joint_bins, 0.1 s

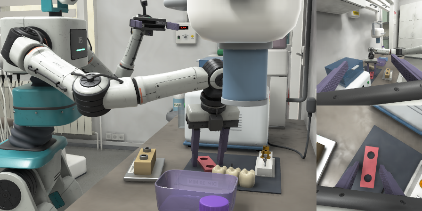R joints 63 37 -50 64 -100 97 -83, 558 -261 861, -7 33 -94, 98 21 0, 60. L joints 30 40 20 125 -67 78 -13, 395 174 1230, 35 -93 -7, -93 -35 7, 128. Torso joints 344. Base. Camera 512 -1358 1203, -8 98 -17, 100 8 -1

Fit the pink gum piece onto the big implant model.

128 128 128 128 128 128 128 66 128 128 128 128 128 128 128 255 128 128 128 128
